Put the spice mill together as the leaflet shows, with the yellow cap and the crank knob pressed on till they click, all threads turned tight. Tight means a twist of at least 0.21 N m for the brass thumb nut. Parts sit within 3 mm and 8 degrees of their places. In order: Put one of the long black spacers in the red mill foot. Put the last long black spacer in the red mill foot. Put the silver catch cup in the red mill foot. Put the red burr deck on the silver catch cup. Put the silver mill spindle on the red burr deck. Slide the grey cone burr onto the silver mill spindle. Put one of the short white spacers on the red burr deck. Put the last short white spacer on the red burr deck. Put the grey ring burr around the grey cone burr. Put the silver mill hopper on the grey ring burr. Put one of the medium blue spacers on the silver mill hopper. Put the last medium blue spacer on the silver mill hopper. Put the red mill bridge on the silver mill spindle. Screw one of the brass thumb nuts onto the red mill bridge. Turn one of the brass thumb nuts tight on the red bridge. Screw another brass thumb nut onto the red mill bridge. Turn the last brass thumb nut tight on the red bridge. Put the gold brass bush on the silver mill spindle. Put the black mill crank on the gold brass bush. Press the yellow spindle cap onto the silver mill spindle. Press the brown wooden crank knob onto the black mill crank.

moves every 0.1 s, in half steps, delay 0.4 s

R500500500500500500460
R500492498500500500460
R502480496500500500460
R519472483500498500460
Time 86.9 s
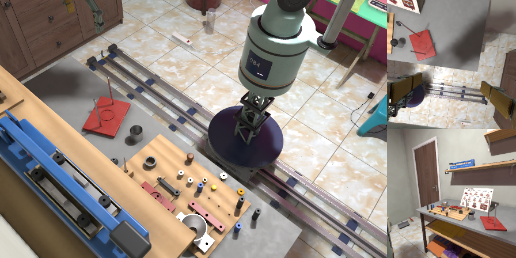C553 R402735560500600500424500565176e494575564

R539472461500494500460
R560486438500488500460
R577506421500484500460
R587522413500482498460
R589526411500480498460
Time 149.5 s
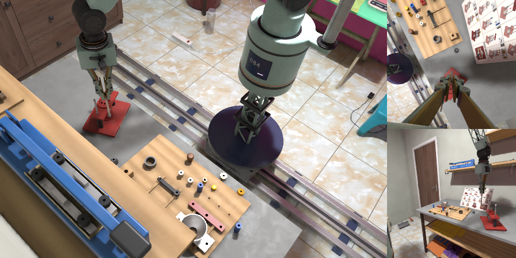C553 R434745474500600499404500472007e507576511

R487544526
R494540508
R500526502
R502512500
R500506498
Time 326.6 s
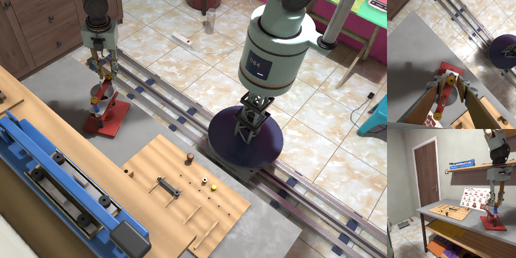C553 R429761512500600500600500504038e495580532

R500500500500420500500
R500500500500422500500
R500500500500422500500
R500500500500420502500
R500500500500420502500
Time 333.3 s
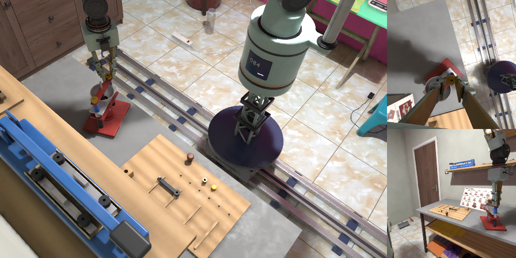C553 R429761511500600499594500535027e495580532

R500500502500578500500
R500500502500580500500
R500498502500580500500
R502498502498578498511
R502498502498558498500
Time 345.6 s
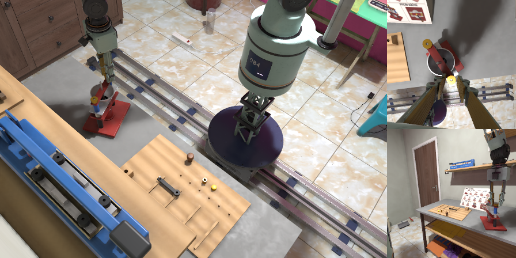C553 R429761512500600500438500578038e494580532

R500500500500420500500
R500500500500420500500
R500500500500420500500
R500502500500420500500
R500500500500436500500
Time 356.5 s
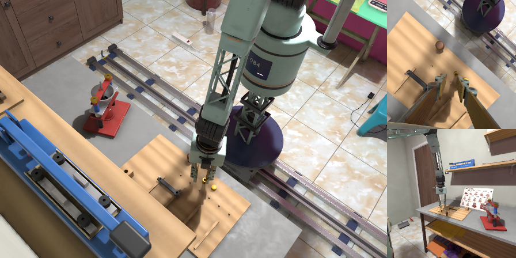C553 R531797412499600501599501489034e549600445

hold
hold
R502494502500498500506
R506486504500494500500
R508486504500484500500
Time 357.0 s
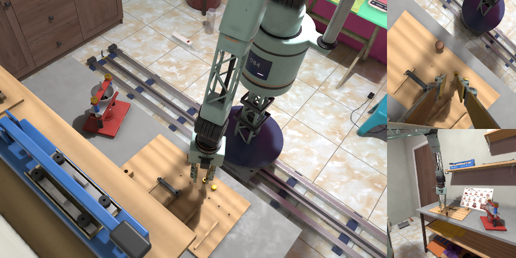C553 R530797412500600500599500488034e548601445

R508490504500474500500
R508496506500474500500
R506496506500478500500
R506498506500478500500
R508500506502478500500
R510502506502476500500
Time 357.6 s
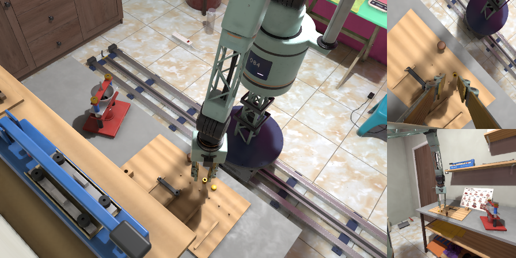C553 R532795413500600500600500500040e549598446

R508504504500478500500
R506510504500486498500
R504514504
R502512502
R500506500
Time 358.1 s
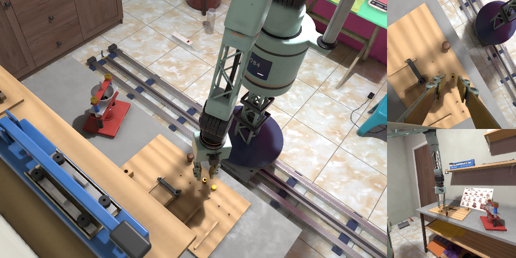C553 R534794415499600500598501521040e551597446

hold
hold
hold
R500506498
R498516496
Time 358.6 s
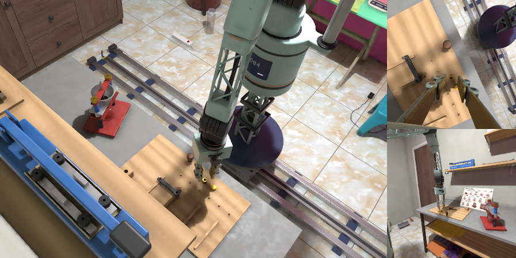C553 R535797416500600500596500527040e550599445

R498530498500502500500
R500538500
R500534500
R500522500
hold
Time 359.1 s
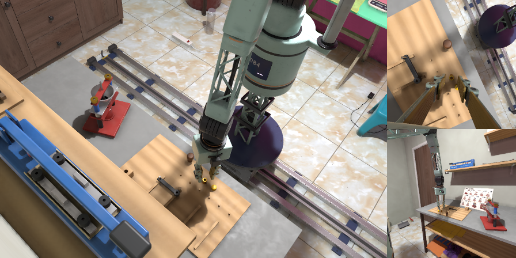C553 R535799415500600500596500527040e550601444

hold
hold
R500500500498500500468
hold
hold
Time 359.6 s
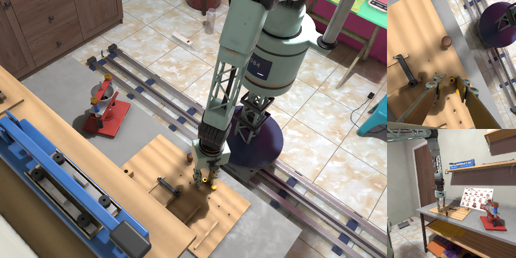C553 R535806415500600501596500526040e548607441

hold
hold
hold
hold
hold
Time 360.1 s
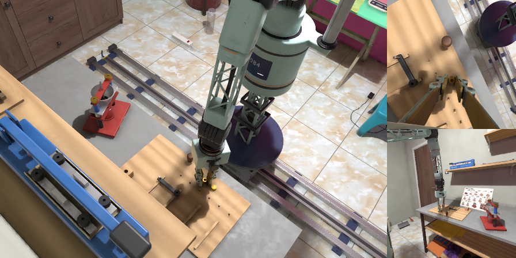C553 R535806415500600499596500526020e548607442

R500488500
R496470502
R484444513
R467430525502504500500
R440428544502508500500
R418438561502512500500
R405446571502514498500
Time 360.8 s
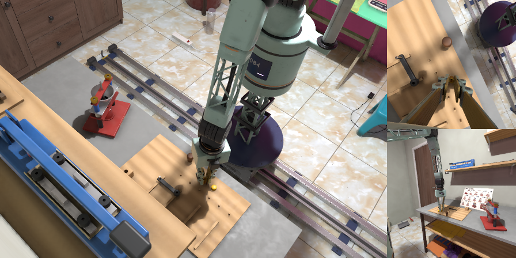C553 R534803415500600499596500526017e548604443

R405448571502514498500
R403450571504514500500
R403450573504514502500
R403450571504514502500
R403450571502514502500
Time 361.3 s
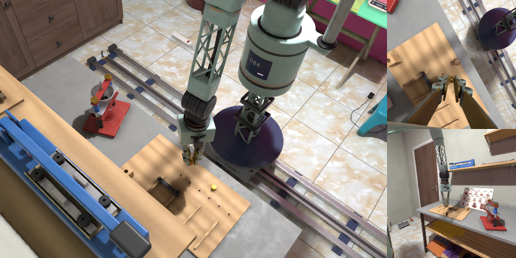C553 R517785428500600499598500519017e539589460

R403450571502512502500
R403450573504512502500
R403448573504514502500
R403450571504514502500
R403450571504514502500
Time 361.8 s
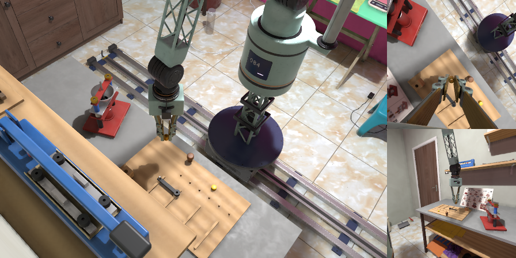C553 R492772446501600499600499506017e525579482

R403450571504514502500
R403450571502514502500
R403450571502514502500
R403450571502514502500
R403452569502512504500
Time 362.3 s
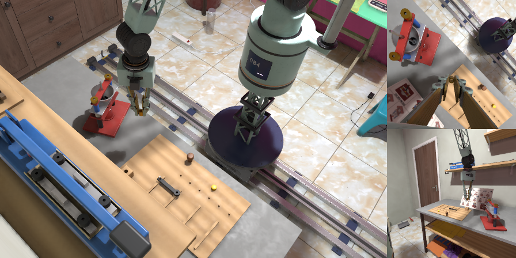C553 R466758465501600499600499494017e516573502

R408456567504512504500
R416466561504512502500
R434496546502508502500
R457526530502504502500
R478534513
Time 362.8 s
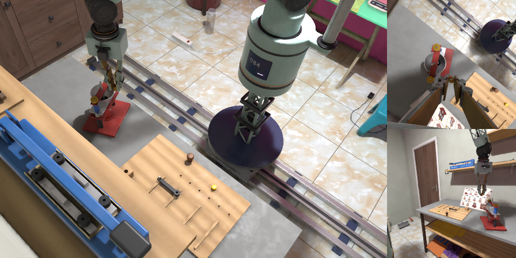C553 R438743486501600499598499480017e508571521

R492526504
R500516498
R502510498
hold
hold
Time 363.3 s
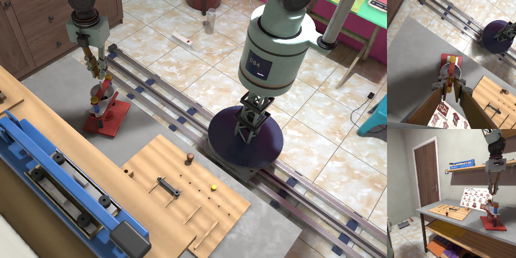C553 R425744495502600499597498475017e501575525

hold
R500502500
R500508500
R498512500
R498512500
R500510500
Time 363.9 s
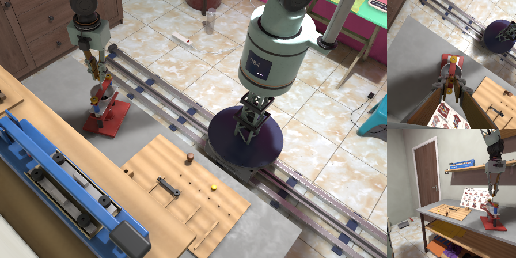C553 R425746495500600500597500475017e501576524

R500510500500500502500
R500512500
R500510500
hold
hold
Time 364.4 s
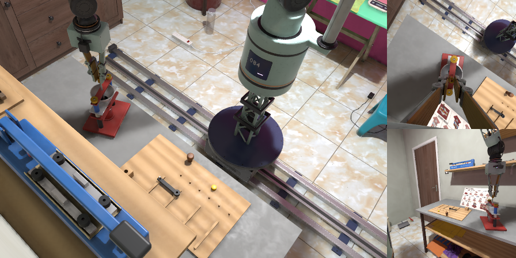C553 R425749495500600500597500475017e499578524

hold
hold
R500512500
R500524500
R500538500
R500540500
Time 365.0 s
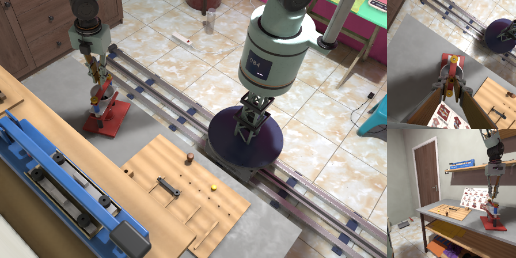C553 R425751495500600500597500475017e499579524

R500534500
R500520500500500500515
R502508500
hold
hold
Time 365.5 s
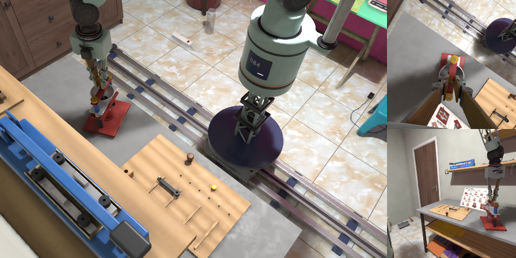C553 R425758495500600500597500475017e495583522

hold
hold
R500488500
R500470500
R504446496
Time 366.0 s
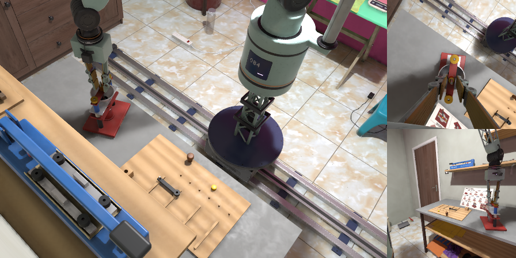C553 R425761495500600500597500475032e494584522

R508434490500498500506
R515446483500492500500
R519470477500488500500
R525492469500488498500
R527498465500490498500
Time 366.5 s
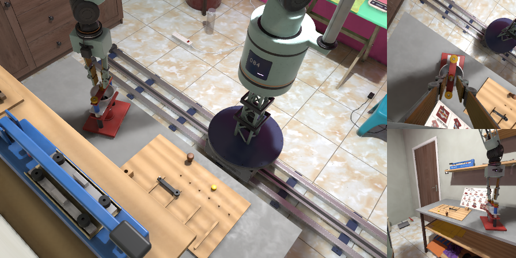C553 R426753494500600500597500475032e497580523

R527504467500492498500
R527510467500494500500
R538520453500488500500
R554530436500480498500
R567538420500472500500
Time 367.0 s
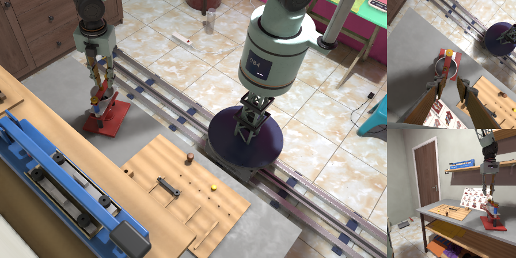C553 R432747487499600500599501484038e504575520

R573544413500468500500
R577544411498466500500
R577546409498464498500
R577546409498464498500
R577546407498466498500
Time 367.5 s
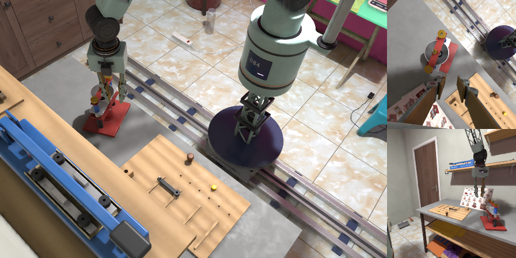C553 R445754471499600501600501502038e508576509

R577546409498466498500
R575544409496466498500
R577544409496466498500
R577546409496466498500
R577546409496466500500
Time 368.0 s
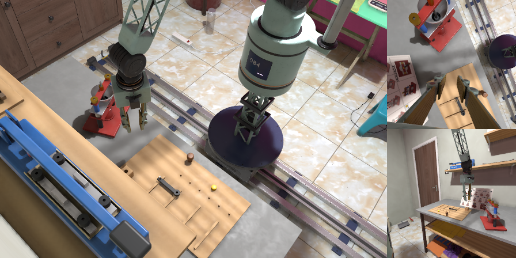C553 R466767447499600502594500534038e515582489

R575546409496466500500
R573546411496466498500
R569550418498468498500
R552554438496478498500
R531554461496488498500
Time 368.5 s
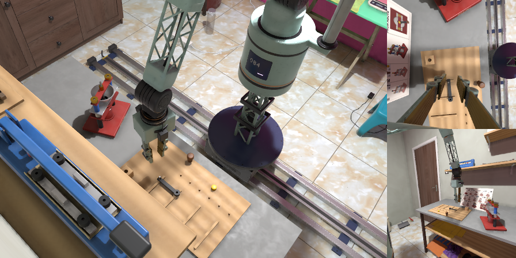C553 R487779423499600501578500562038e525591469

R513542482
R504528494
R500512500
R498506502
R500504500498500500500
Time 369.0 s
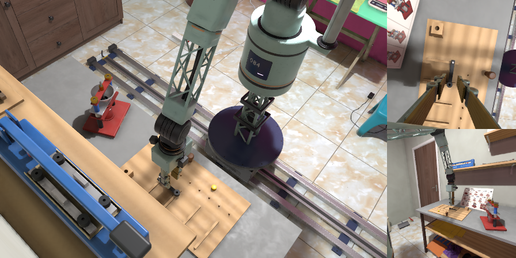C553 R501792406500600502564499577038e533603452

hold
R500500500
hold
hold
hold
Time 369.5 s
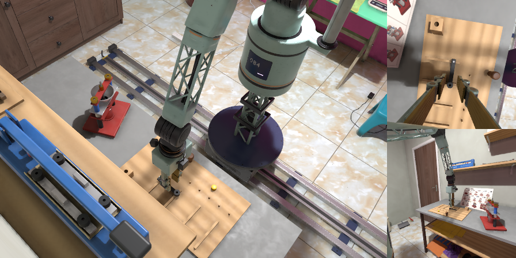C553 R501795406500600500564500577038e532606451

R500510500500502500500
R500522500
R500538498500502500500
R500544498
R500540500
R500528500
R500512500
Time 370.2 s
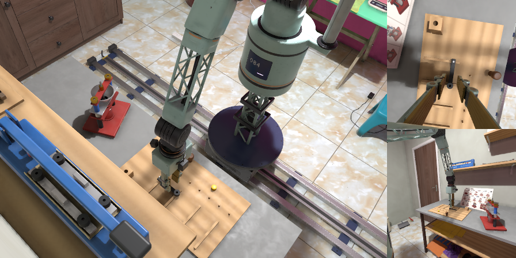C553 R501798406500600500564500576038e532608450

hold
hold
R500500500500500500470
R500500500
hold
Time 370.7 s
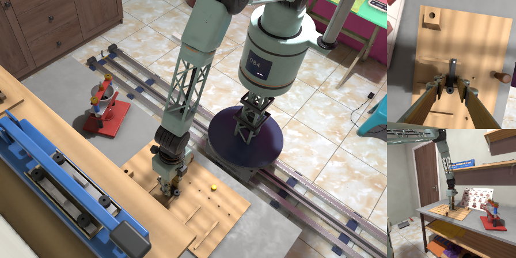C553 R501806406500600500565500576038e530615448

hold
hold
hold
hold
hold
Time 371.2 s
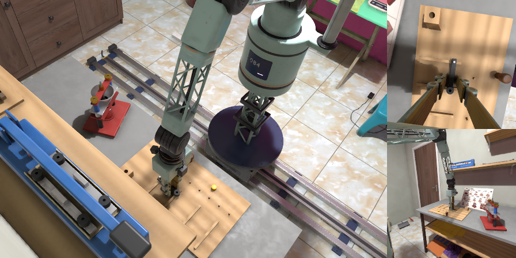C553 R501806406500600500565500576029e530615448

R498486502
R496470504
R487444516500496500500
R473428529500492500500
R450426552502484498500
R429434572502476498500
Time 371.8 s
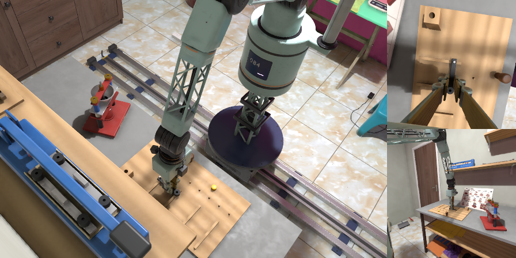C553 R501805406500600500565500576015e530614448

R419444583502474498500
R419446587502474500500
R421446585502472500500
R421446585504472500500
R419444587504472502500
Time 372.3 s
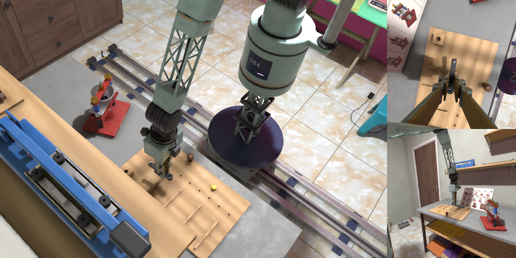C553 R491788416500600499555501583015e526600461

R419446587504472502500
R419446585504472500500
R419446585504472500500
R417446585502474502500
R419446585502474502500
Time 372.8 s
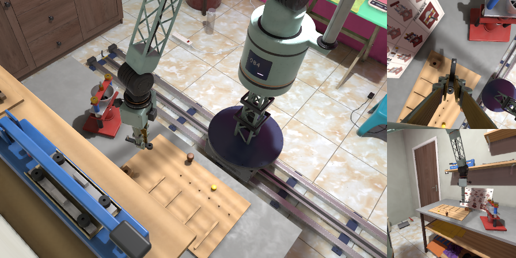C553 R469774439500600498532501595015e515589481

R419446585502472502500
R419446585504472502500
R419446587504472502500
R419448585502472502500
R423452581502474502500
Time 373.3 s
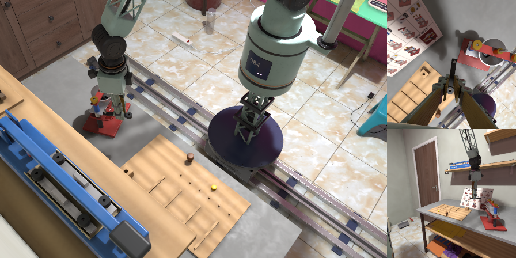C553 R447759462500600498507502600015e508581502

R429464572502478502500
R448496554504486502500
R465524537504492502500
R481534517
R494526506
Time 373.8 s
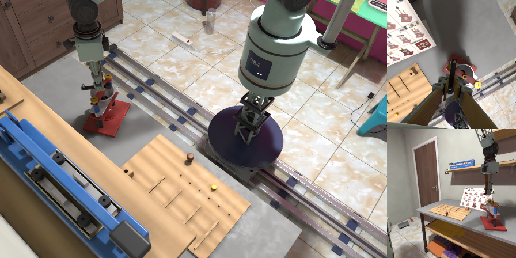C553 R424744486501600498479502598015e501577522

R500516498
R502508498
hold
R500500500
hold
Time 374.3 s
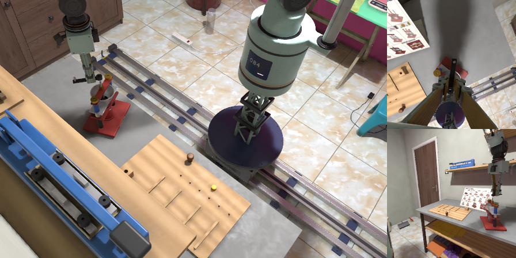C553 R417748493500600500473500596015e496581524

hold
hold
R500504500
R500510500
R500512500
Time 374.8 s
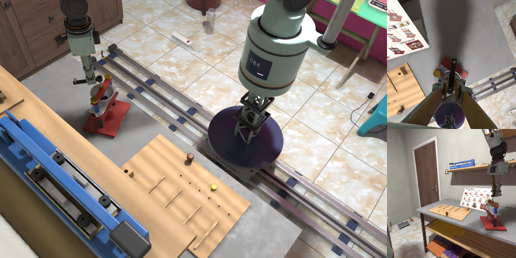C553 R417749493500600500474500596015e496582523

R500512500
R500510500
R500512500
R500510500
hold
